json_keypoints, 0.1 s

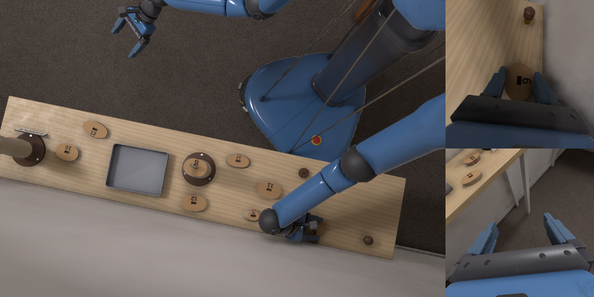R 489 -550 71, 76 -7 -64, -9 -100 0, 92. L 400 333 19, -47 60 -64, 79 61 0, 52. Base. Camera 543 19 1389, -6 -7 -100, -76 64 0
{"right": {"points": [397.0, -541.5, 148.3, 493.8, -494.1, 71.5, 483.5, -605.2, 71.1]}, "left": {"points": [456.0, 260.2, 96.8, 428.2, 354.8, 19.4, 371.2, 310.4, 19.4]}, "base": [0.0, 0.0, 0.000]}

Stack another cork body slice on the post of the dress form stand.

{"right": {"points": [396.8, -541.5, 148.6, 493.6, -494.1, 71.7, 483.3, -605.2, 71.3]}, "left": {"points": [456.1, 260.2, 103.6, 421.8, 349.6, 26.2, 378.0, 315.5, 26.1]}, "base": [0.0, 0.1, 0.000]}
